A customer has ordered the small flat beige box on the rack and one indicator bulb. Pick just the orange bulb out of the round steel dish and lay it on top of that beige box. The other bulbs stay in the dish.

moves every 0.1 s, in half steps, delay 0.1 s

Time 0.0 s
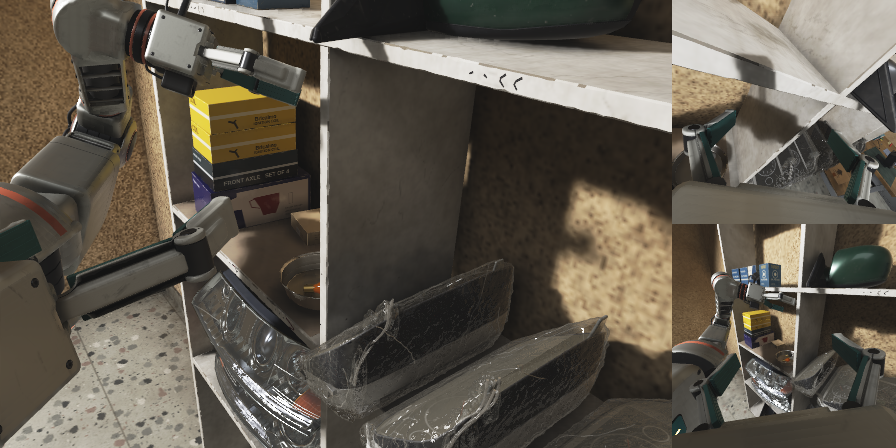C527 R465540329522507597595478480144e466599211 L490538417595531498509465407144e400573476

hold
L493510501503502503500
L481528503504504507479
L467552508508508515500
L454574514510512520471
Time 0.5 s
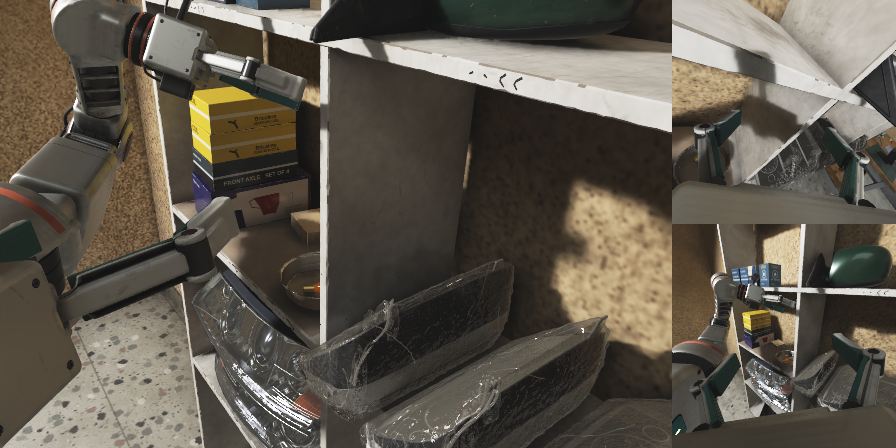C527 R465540329522507597595478480144e466599211 L489540417594533497509467406124e399574476

L449592524514516528500
L448606532516518534473
L455612540517520538500e414536478
L463612543519522539474e425528478
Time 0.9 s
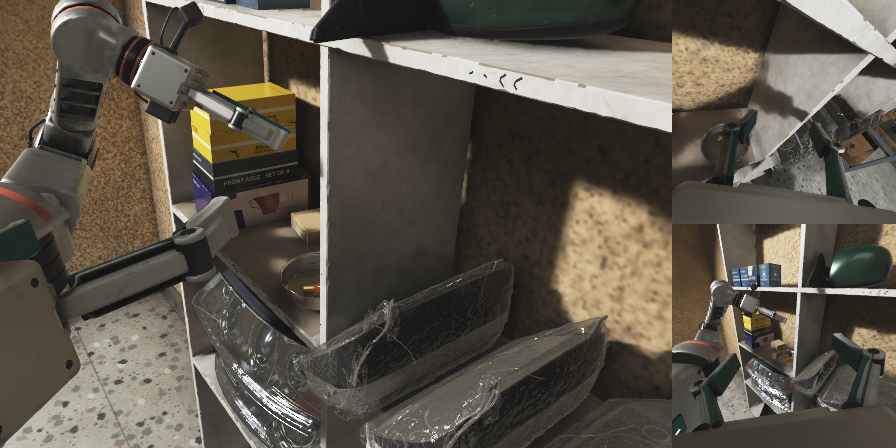C527 R465540329522507597595478480144e466599211 L481556421587548492505476403083e383580473

L472610546519522539500e439514479
L480608550520520538474e449500481
L488608553520520538500
L497610554520520538479
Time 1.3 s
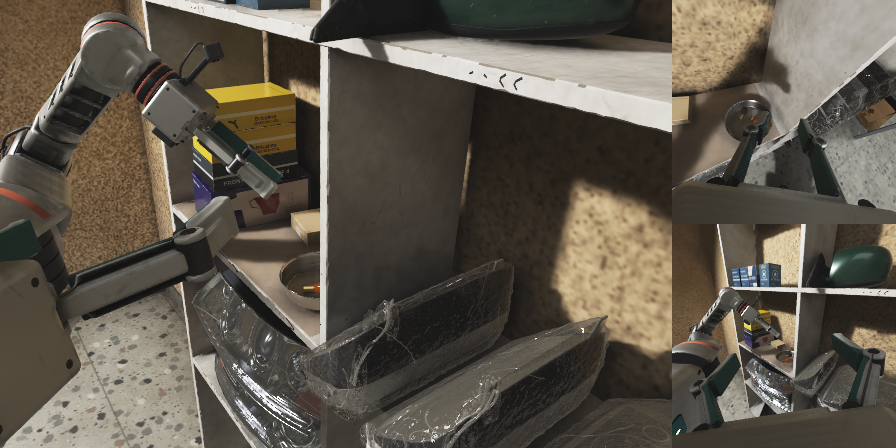C527 R465540329522507597595478480144e466599211 L476574429574567488496487401044e372584470

L508614552519520539500
L517618549520520538500e512462505
L526616541518518535500e530466513
L531608532516516531500
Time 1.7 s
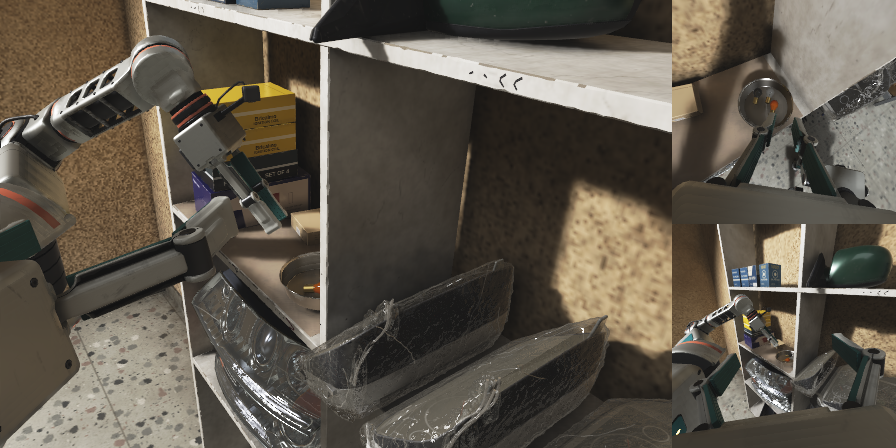C527 R465540329522507597595478480144e466599211 L477594438555582488486496401029e369579468

L530590519513512521500
L525568507508506512500
L517542501
L510520499
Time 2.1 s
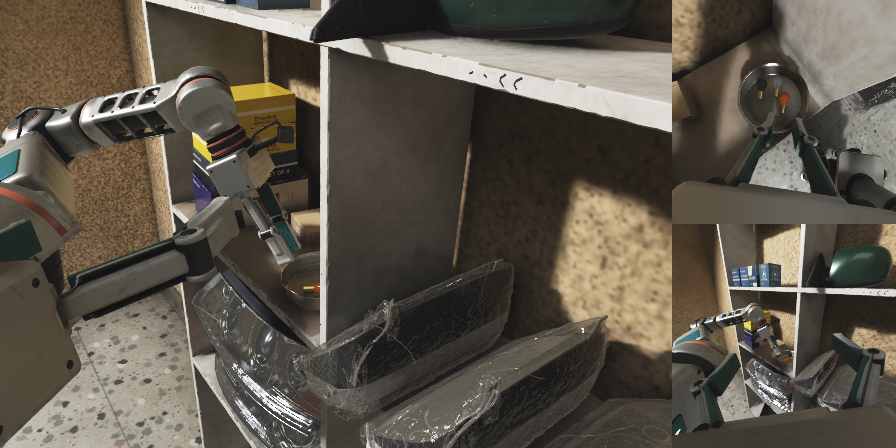C527 R465540329522507597595478480144e466599211 L482608441544589490479500402029e376574471

hold
hold
hold
L507512499
L514528498500498500500
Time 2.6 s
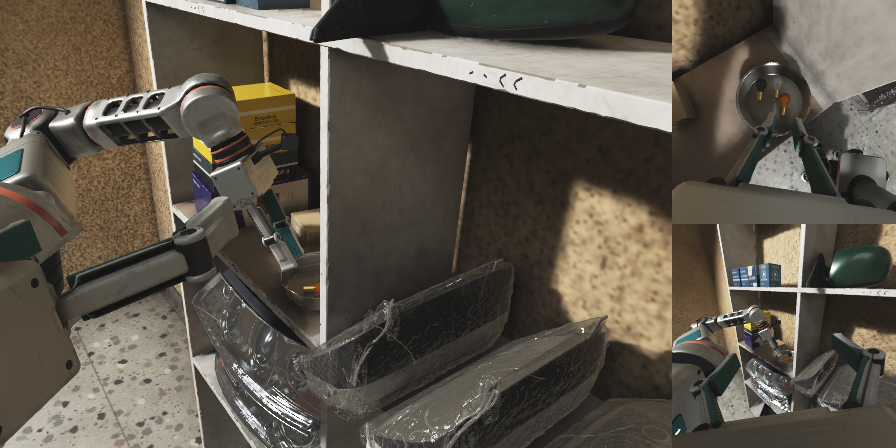C527 R465540329522507597595478480144e466599211 L483610441544589491480500402029e377574471

L523546499
L527554497501498499500
L526552496e517512507
L522544494
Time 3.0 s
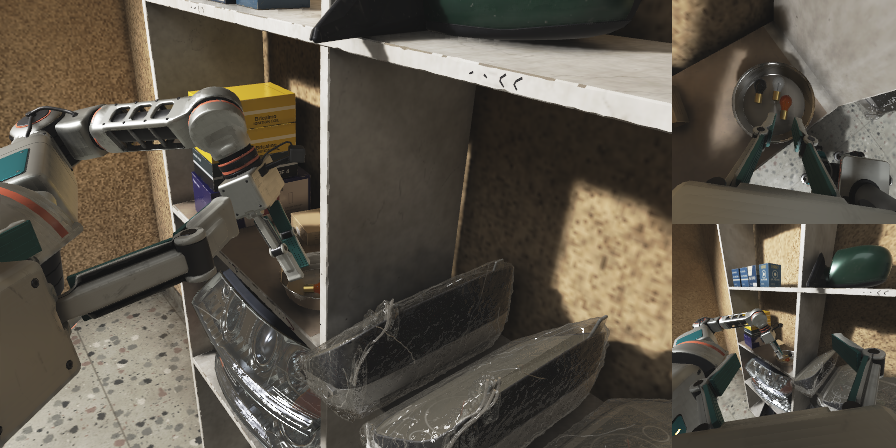C527 R465540329522507597595478480144e466599211 L486616441544589491481500402029e379575472

L514530495499498499500
L509518498
hold
L501502501500500500500
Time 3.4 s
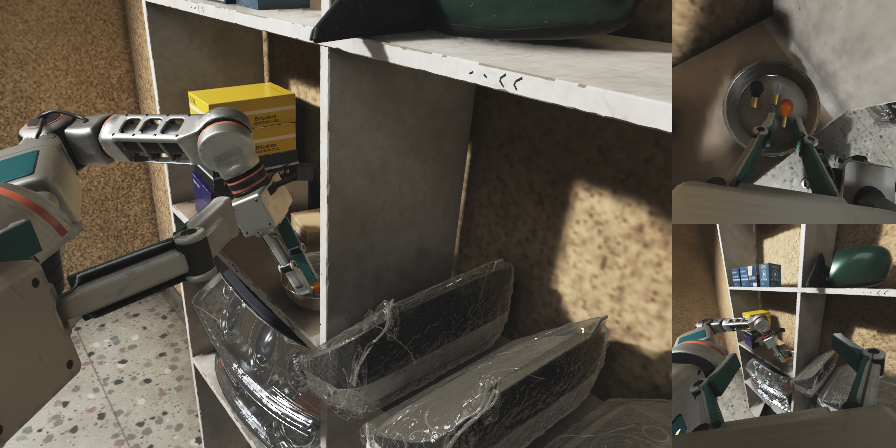C527 R465540329522507597595478480144e466599211 L489622440545589491481500402029e381576472

L501500501
L501500501500500500482
hold
hold
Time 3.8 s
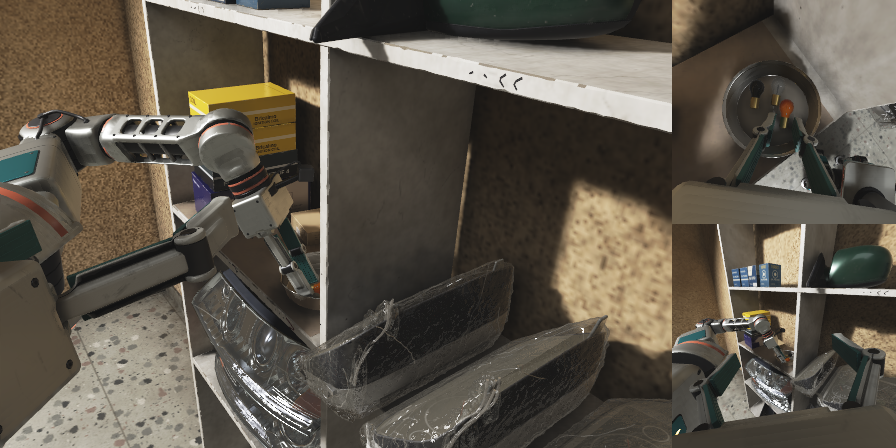C527 R465540329522507597595478480144e466599211 L489623440545589491481500402029e381576473

hold
L500498500
L500488500
L500476500
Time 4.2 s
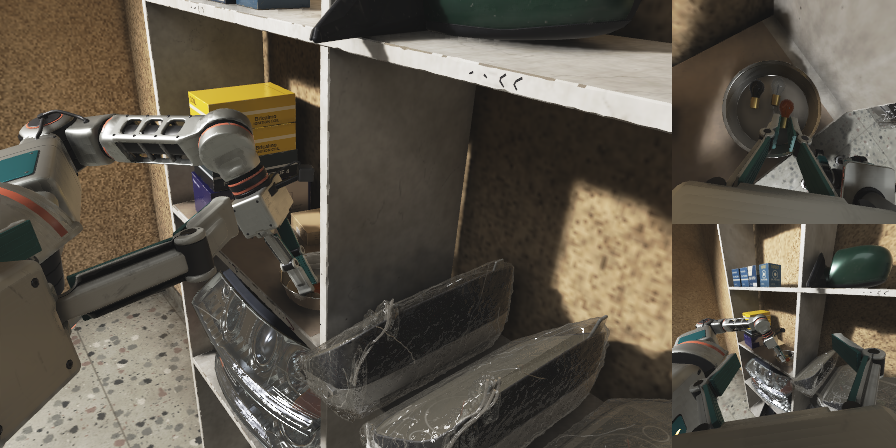C527 R465540329522507597595478480144e466599211 L489622440545589491482500402014e381576473

L500456503
L500444506
L501442513
L502452514
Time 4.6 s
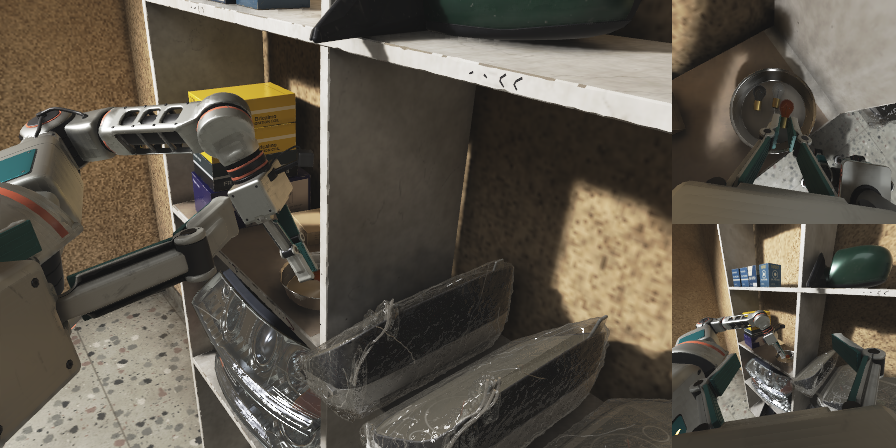C527 R465540329522507597595478480144e466599211 L489615441545589492482500402014e382575473

L501470513e507500502
L501484507
hold
hold
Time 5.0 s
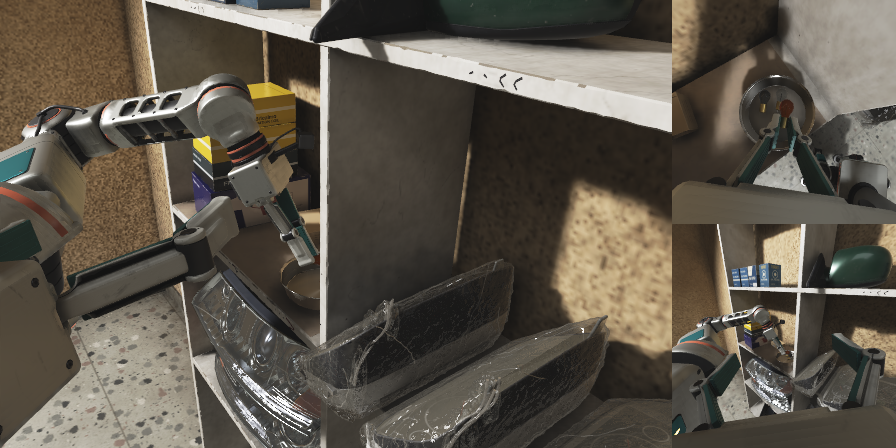C527 R465540329522507597595478480144e466599211 L490610442545589491482500402014e383575473

hold
L500500516500492500500
L501498534500482500500
L499496557500470500500
L500494569501462499500
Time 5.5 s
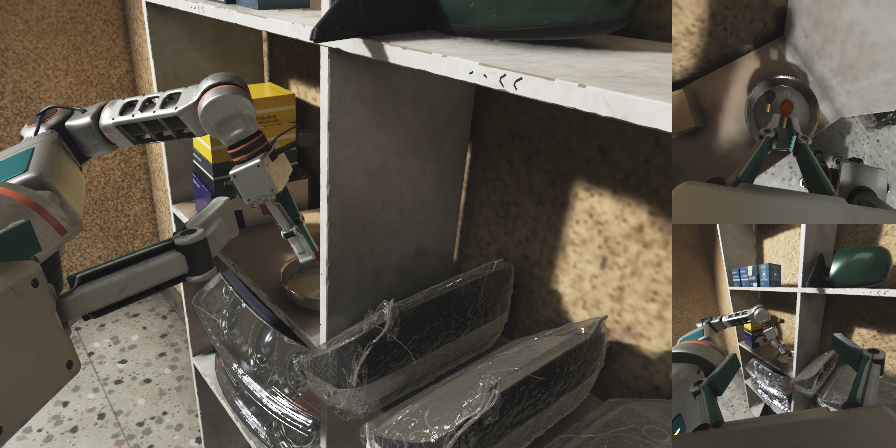C527 R465540329522507597595478480144e466599211 L490610446546589494487500401014e382574473

L498496576501456499500
L500496575501452499500e495494497
L500498572501452499500e499496499
L501498571501452499500e503494500
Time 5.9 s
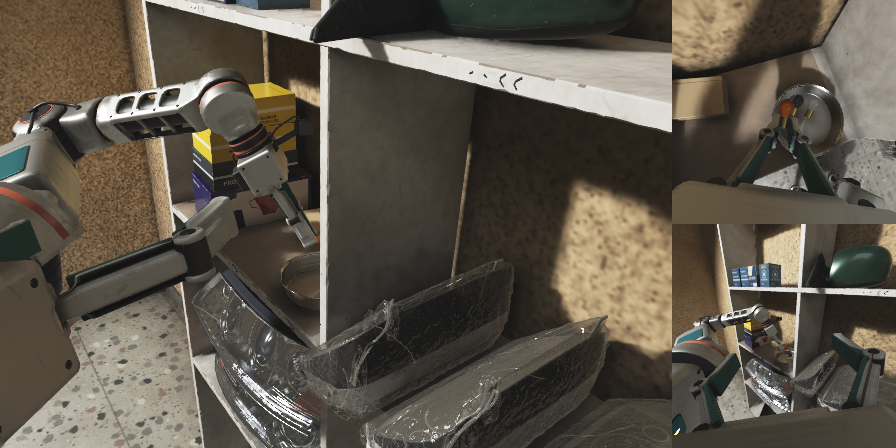C527 R465540329522507597595478480144e466599211 L489609458546589506512500401014e380573472

L500498569501452499500e506490500
L500500569501452499500e508488501
L499502568501452499500e511490501
L499502568501454499500e517488501
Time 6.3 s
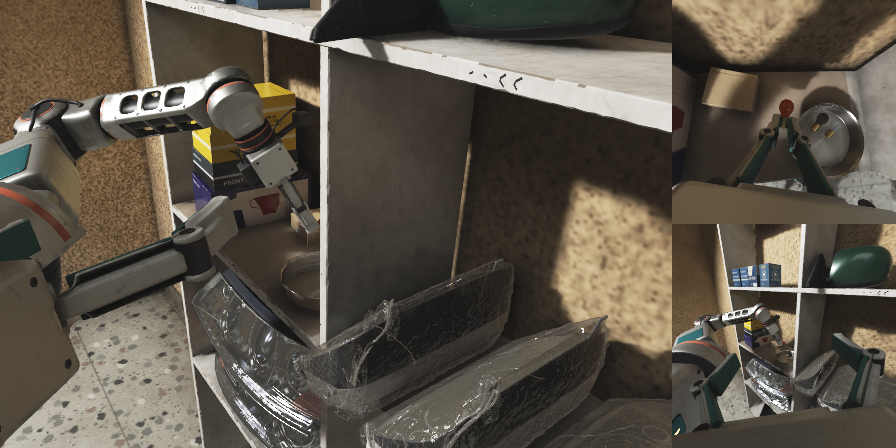C527 R465540329522507597595478480144e466599211 L489609470543588519539500408014e380572472

L500502569501454499500e518488503
L498504571501454499500e520490504
L498508574500452500500e522490504
L498512576500454500500e525494504
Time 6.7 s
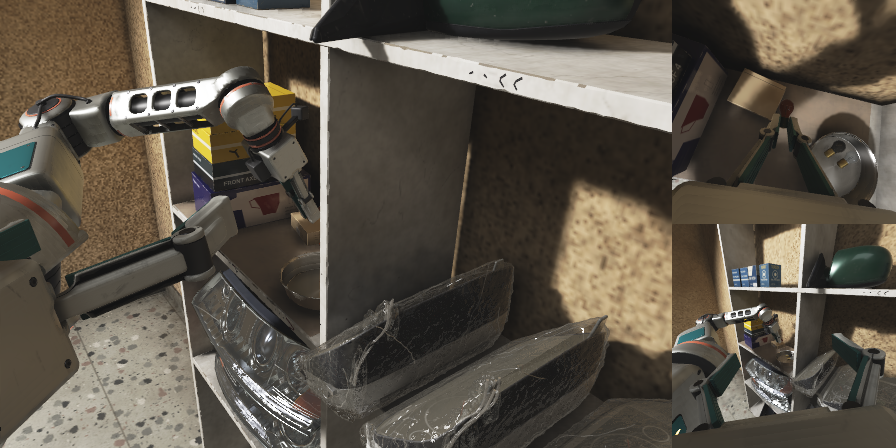C527 R465540329522507597595478480144e466599211 L489609481537588530562500422014e383570472

L498516574503460500500
L499522568503466500500
L498530552
L501536537
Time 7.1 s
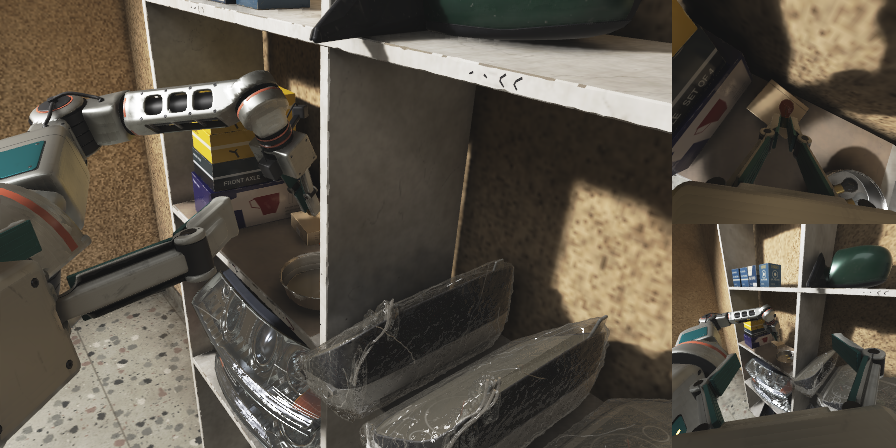C527 R465540329522507597595478480144e466599211 L489612494529588538579500438014e387569473

L499536520
L499528508
L499518501
L500508500
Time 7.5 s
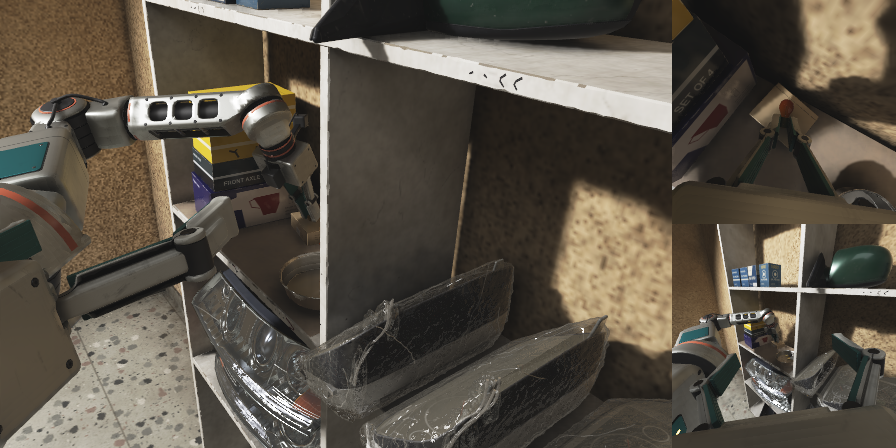C527 R465540329522507597595478480144e466599211 L489618497528588539580501440014e387570473

hold
hold
L500500500500498500534
hold
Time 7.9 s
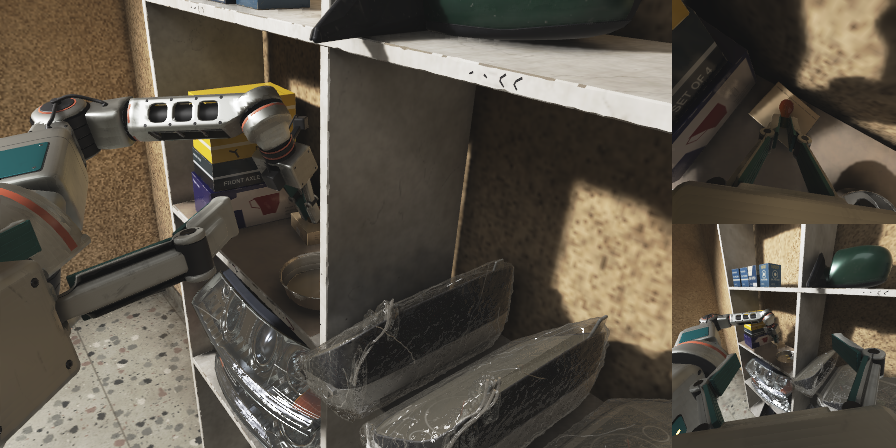C527 R465540329522507597595478480144e466599211 L489619497528588539580501440014e387570473

hold
hold
hold
hold
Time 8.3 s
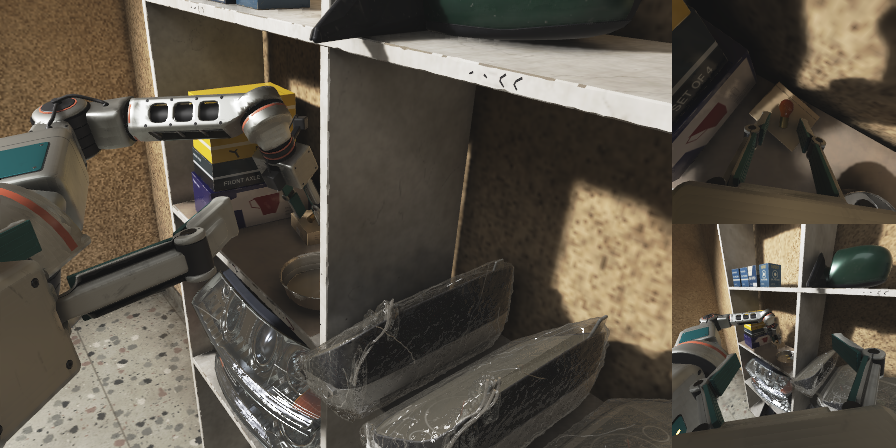C527 R465540329522507597595478480144e466599211 L489619497528588539581501441048e387570473

L499498499
L493484493
L486468481
L470450460e476492494
L456442438
